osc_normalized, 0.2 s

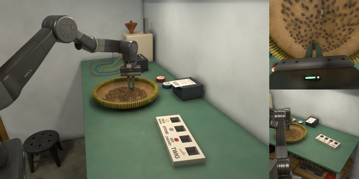R 741 246 23, -1 0 -100, -89 45 1, 11. Camera 295 -656 467, 42 81 -42, 88 -48 -5

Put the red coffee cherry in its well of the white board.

[0.000, 0.000, 0.000, 0.000, 0.000, 0.000, 0.82]
